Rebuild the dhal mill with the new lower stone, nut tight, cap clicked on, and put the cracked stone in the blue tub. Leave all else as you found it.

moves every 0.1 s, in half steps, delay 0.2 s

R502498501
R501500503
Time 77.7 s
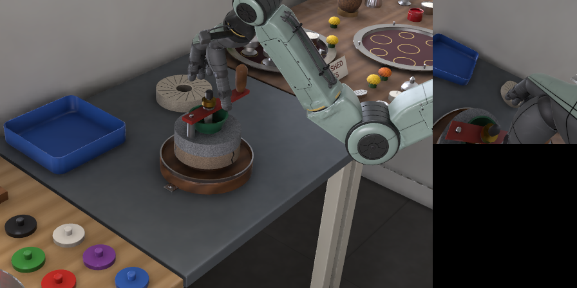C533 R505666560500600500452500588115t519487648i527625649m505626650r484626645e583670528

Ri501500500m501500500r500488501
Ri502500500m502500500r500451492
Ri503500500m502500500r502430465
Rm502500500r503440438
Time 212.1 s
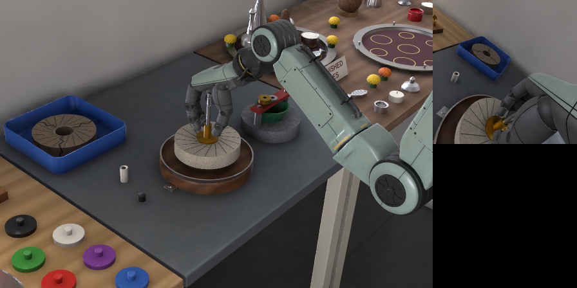C533 R505685554497600500424497565024t519535648i530578650m508578649r486548580e588663482

R500434500
R501418498
R500414500
R498424499
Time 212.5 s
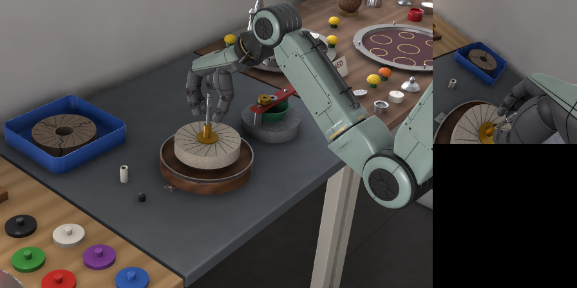C533 R505672554496600501424497565024t519535648i530578650m508578649r486548580e584662486

R492446498
R480472495t500497500i500502500m501503500
R462502486i500503500
R445528480501500498500
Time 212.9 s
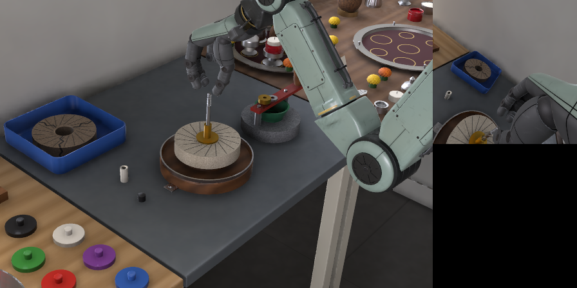C533 R502660553497600500424497565026t519533648i530579650m508579649r486548580e578659491

R434548477501500498500
R427560476
R427566476500500500500
R429568477
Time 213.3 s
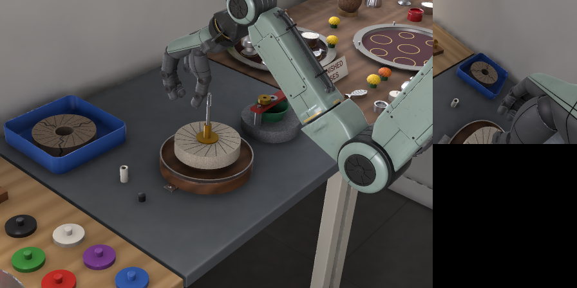C533 R487671548498600500424499565030t519532648i530581650m509581649r486548580e574658488

R430570475500500500500
R432570476
R434570477502500501500
R439564479502500501500
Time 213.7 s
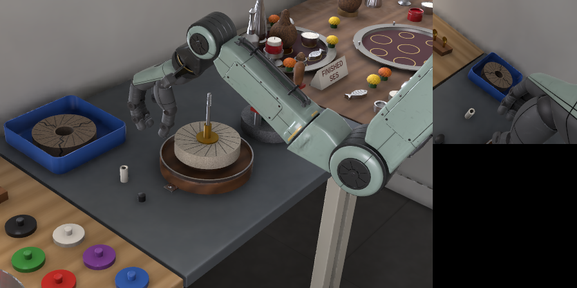C533 R472687543500600500424500565030t519532648i530581650m509581649r486548580e569657485

R452552484
R468538489
R483518494
R495504497
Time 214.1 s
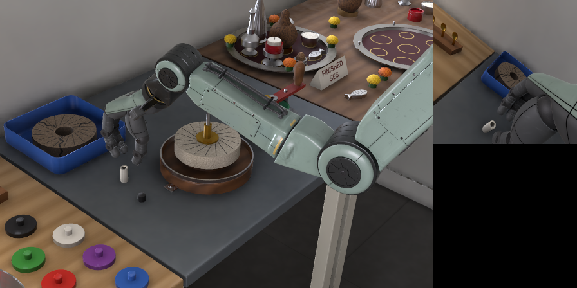C533 R463696539500600500424500565030t519532648i530581650m509581649r486548580e564655484

R500500500500500500500
hold
hold
R504518497
R504532495
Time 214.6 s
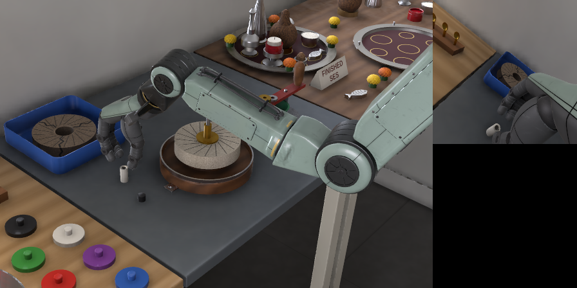C533 R462697539500600500424500565030t519532648i530581650m509581649r486548580e563655484

R502536496
R500530500
R500518500
R500506500
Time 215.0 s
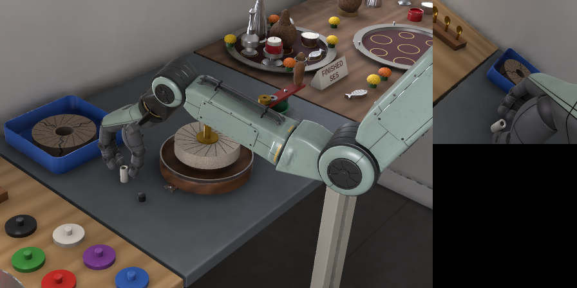C533 R462703539500600500424500565030t519532648i530581650m509581649r486548580e565656483

hold
Rt500502500i500499500m500499500
Rt500505500i500495500m500496500
hold
Rt500504500i500495500m500496500
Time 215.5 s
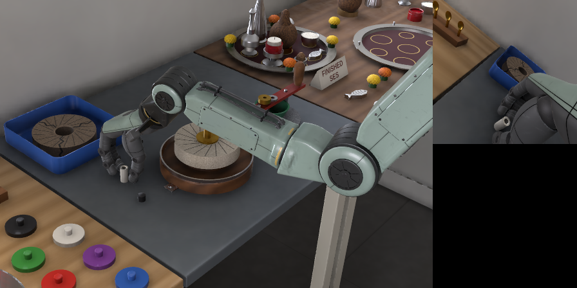C533 R462705539500600500424500565029t519533648i530581650m509580649r486548580e565656483

Rt500503500i500495500m500496500
Rt500503500i500495500m500496500
Rt500503500i500495500m500496500
Rt500503500i500495500m500496500
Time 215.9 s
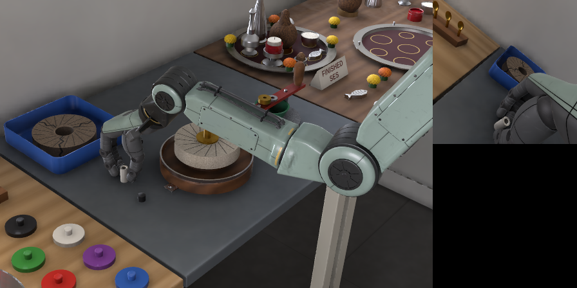C533 R462705539500600500424500565017t519538648i530574650m509575649r486548580e565656483

Rt500503500i500495500m500496500
Rt500504500i500495500m500496500
Rt500504500i500494499m500496500
Rt500499500i500499499m500496500
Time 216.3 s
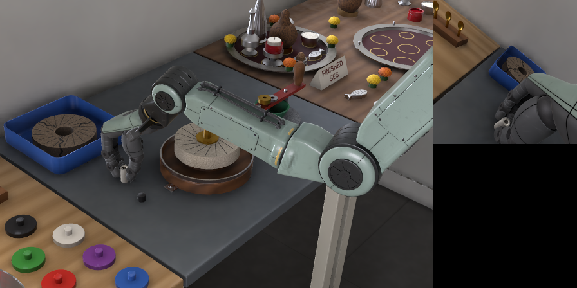C533 R462705539500600500424500565009t519541649i531568650m509570649r486548580e565656483

Rt501504499i500498499m499499499
Rt501509497i499497499m499498498r500501497
Rt501512497i499496499r500500496
Rt501510497i499495498
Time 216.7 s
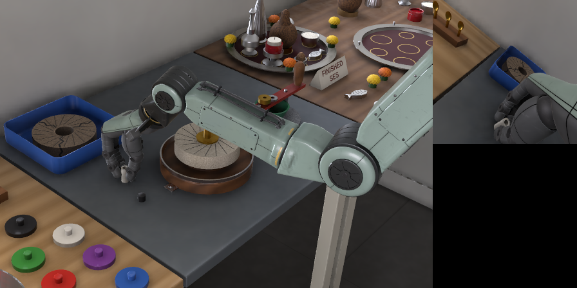C533 R462705539500600500424500565007t520541649i531566650m508568649r486548580e565656483

Ri499494498m500496499r500500497
Rr500500497
Rr500500497
R500496500r500501497
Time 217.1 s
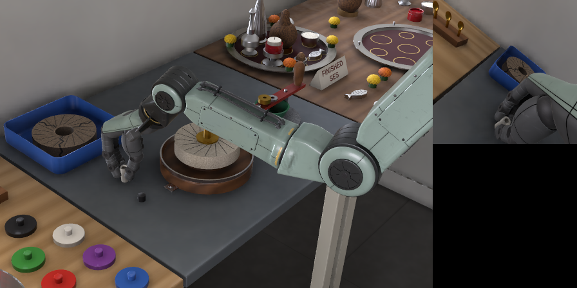C533 R462705539500600500424500565005t519544648i531566650m508569649r486549575e565656483

R500482500t501509497m500495498r500501497
R502464501i498494498r500501497
R510442503t501510497r500501497
R522426506
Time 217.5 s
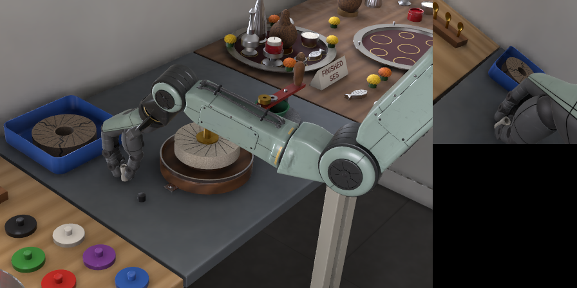C533 R463701539500600500424500565005t519543648i531566650m508568649r486550571e565656483

R534420512
R545420517r500502498
R555424520
R563428522
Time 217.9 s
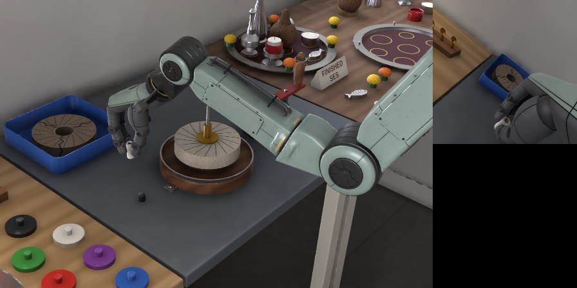C533 R468686541499600501424499565005t519543648i531566650m508568649r486550569e566656485

R568434524
R570438525
R575444525
R576448526
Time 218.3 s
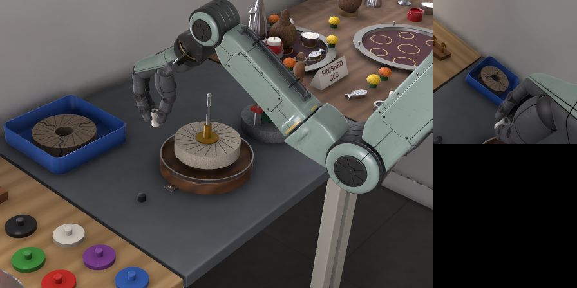C533 R484669546499600501424499565005t519543648i531566650m508568649r486552567e570657488

R575456528
R570464525
R555478520
R536492513
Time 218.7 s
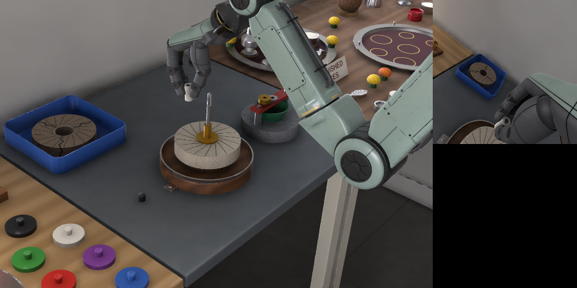C533 R500659552499600501424499565005t519543648i531566650m508568649r486552567e575657492

R517500506
R505500503
hold
hold
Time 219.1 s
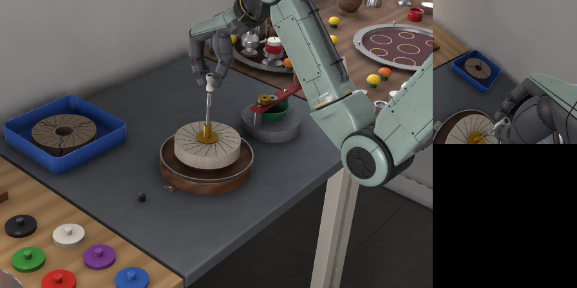C533 R505658554500600500424500565005t519543648i531566650m508568649r486552567e576658493

R500502500
R501506498503500504500
R499510497
R501510498503500504500
R500508500
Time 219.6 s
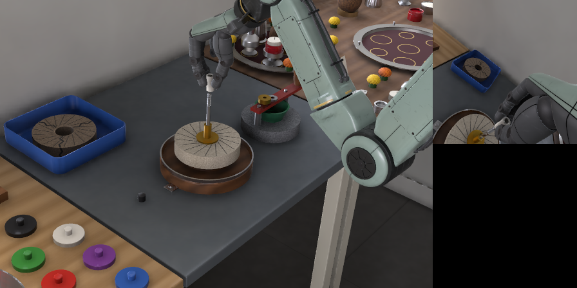C533 R505659554498600501424498565005t519543648i531566650m508568649r486552567e578659491

R500510500
R500510500
R500510500
R500506500
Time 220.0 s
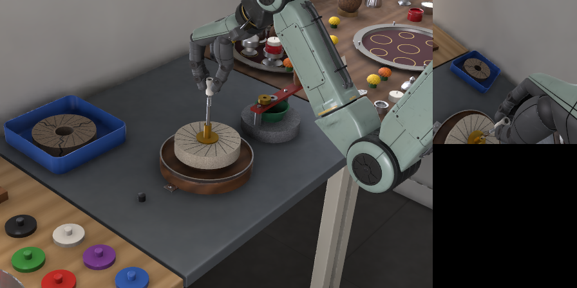C533 R505661554497600502424497565005t519543648i531566650m508568649r486552567e579659490

hold
hold
R500516500
R500534500
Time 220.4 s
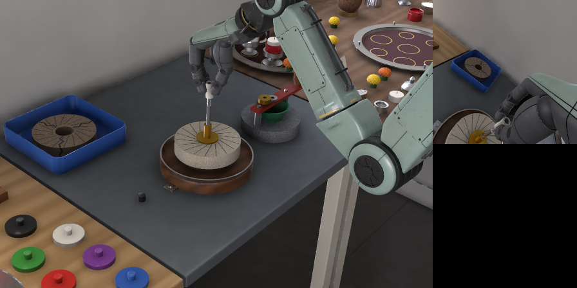C533 R505662554497600502424497565005t519543648i531566650m508568649r486552567e579660489

R501546498
R501550498
R500544500
R500536500
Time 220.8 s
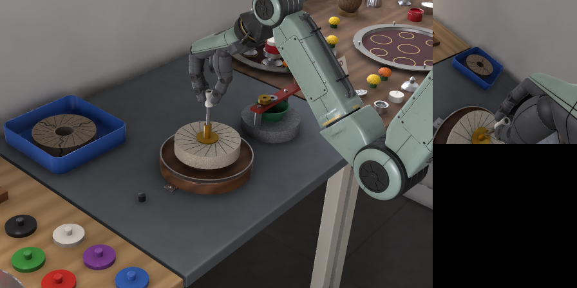C533 R505671554497600502424497565005t519543648i531566650m508568649r486552567e583662486

R500524500
R501514498
R501510498
R500510500
